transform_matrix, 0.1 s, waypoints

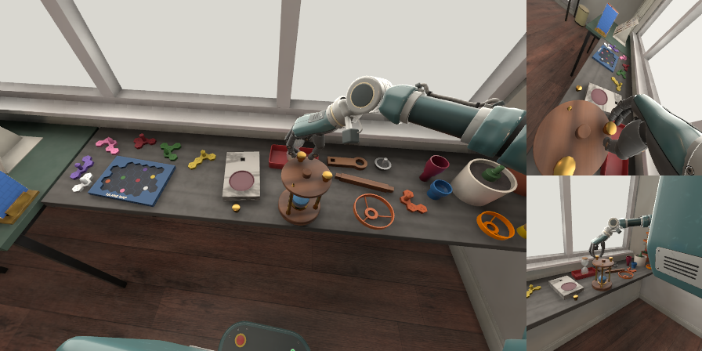R 558 -23 203, 1 1 -100, 15 99 1, 30, tips 15 24 124, 24 69 125, 6 69 125, -10 40 66, -21 39 60. Base. Camera 127 9 661, 59 11 -80, 18 -98 0
matrix: -0.988 0.155 0.012 0.558 0.155 0.988 0.008 -0.023 -0.010 0.010 -1.000 0.203; gripper: 0.030; thumb: 0.015 0.024 0.124; index: 0.024 0.069 0.125; middle: 0.006 0.069 0.125; ring: -0.010 0.040 0.066; little: -0.021 0.039 0.060
base: 0.000 0.000 0.000

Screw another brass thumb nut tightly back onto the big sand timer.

matrix: -0.907 -0.422 0.007 0.557 -0.422 0.907 0.012 -0.022 -0.012 0.008 -1.000 0.203; thumb: 0.014 0.024 0.124; ring: -0.010 0.040 0.065
